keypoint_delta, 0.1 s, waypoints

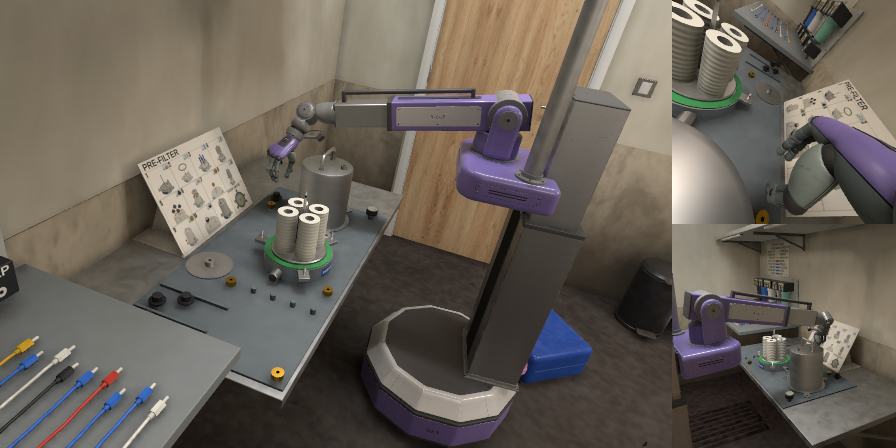R -93 683 1500, 0 100 1, -69 1 -73, 37, tips 16 21 122, 23 73 123, 7 73 123, -9 31 78, -18 32 70. Base. Camera 1555, 7 49 87, 99 -14 0

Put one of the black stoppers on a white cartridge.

R485542586502499506500500496t499500501i501502500m500502500r500500500l501501501 B500500500
